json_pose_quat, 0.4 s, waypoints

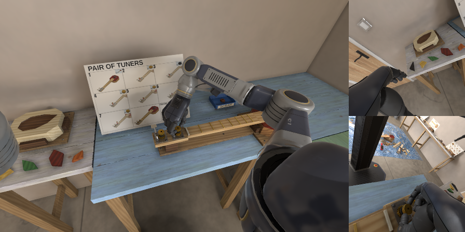R 457 -277 898, 0 1 -100, -37 93 1, 11, tips 18 29 106, 17 65 108, 6 44 74, -10 40 66, -22 39 59. L 424 389 1068, 0 0 -100, -100 0 0, 96, tips 15 12 123, 21 -106 124, 4 -106 125, -13 -107 122, -28 -104 102. Base. Camera 105 -45 1371, 62 -39 -69, -53 -85 0
{"right": {"position": [0.457, -0.277, 0.898], "rotation": [0.002, -0.188, 0.982, 0.004], "gripper": 0.011, "thumb": [0.018, 0.029, 0.106], "index": [0.017, 0.065, 0.108], "middle": [0.006, 0.044, 0.074], "ring": [-0.010, 0.040, 0.066], "little": [-0.022, 0.039, 0.059]}, "left": {"position": [0.424, 0.389, 1.068], "rotation": [0.000, 0.707, -0.707, -0.002], "gripper": 0.096, "thumb": [0.015, 0.012, 0.123], "index": [0.021, -0.106, 0.124], "middle": [0.004, -0.106, 0.125], "ring": [-0.013, -0.107, 0.122], "little": [-0.028, -0.104, 0.102]}, "base": [0.000, 0.000, 0.000]}

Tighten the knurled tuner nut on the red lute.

{"right": {"position": [0.456, -0.277, 0.899], "rotation": [0.002, -0.226, 0.974, 0.002], "gripper": 0.000, "thumb": [0.017, 0.033, 0.104], "index": [0.018, 0.058, 0.105], "middle": [0.006, 0.044, 0.071], "ring": [-0.010, 0.040, 0.063], "little": [-0.021, 0.039, 0.057]}}
